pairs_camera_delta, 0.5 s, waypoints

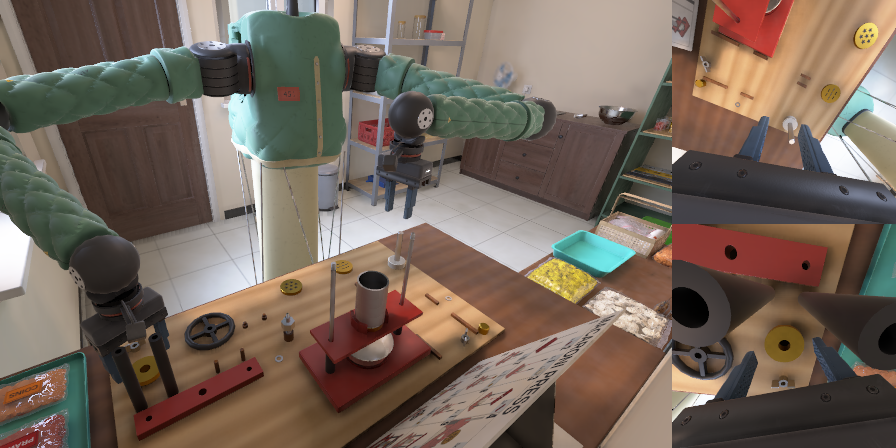R -352 242 610, -2 87 48, -56 39 -73, 75. L 142 -34 767, -3 88 48, -72 -35 60, 40. Base. Camera 571, 3 -87 -49

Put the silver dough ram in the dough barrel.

R: position x=+0 y=+0 z=+0 | L: position x=+24 y=+23 z=+98 rotation rx=+0.2 ry=+0.0 rz=+0.0 | base forward=+0 left=+0 turn_left=+0.0
